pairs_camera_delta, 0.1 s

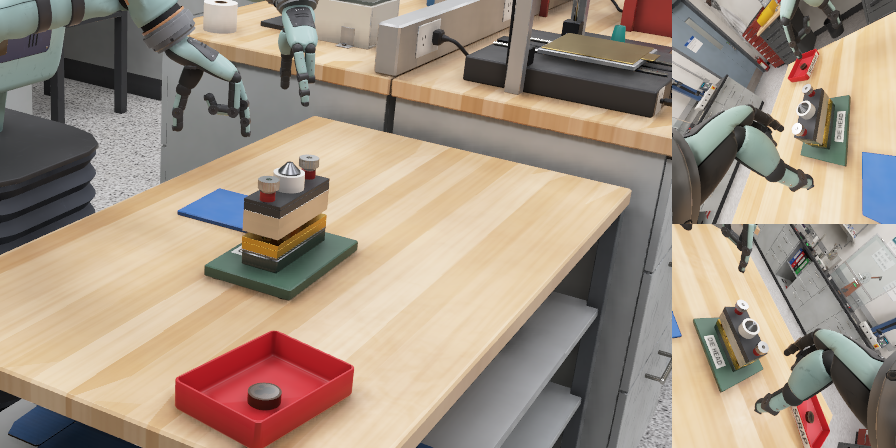R -153 -122 1348, -8 92 38, 100 8 0, 49, tips 12 -3 104, 13 81 106, 5 36 63. L -58 -188 1528, -8 92 38, -36 -38 85, 49, tips 13 3 104, 12 -82 106, 5 -36 62. Base. Camera 619, 8 -92 -38

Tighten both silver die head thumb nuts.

done
